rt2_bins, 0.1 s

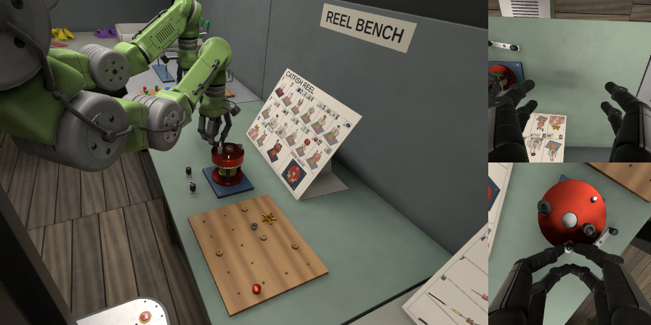R 459 200 128, 0 1 -100, -89 -46 0, 11, tips 17 -13 146, 18 13 146, -18 5 145, -18 -5 145. L 446 401 203, 0 0 -100, -1 100 0, 108, tips 18 62 147, 18 -62 146, -18 -62 147, -18 62 147. Base. Camera 191 -527 588, 38 73 -57, 90 -42 6

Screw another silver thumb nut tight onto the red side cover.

0 129 128 128 128 126 113 255 128 128 128 128 128 128 128 128 128 128 128 128 128 128 128 128 128 128 36 128 128 128 128 128 128 128 128 128 128 128 128 128 128 128
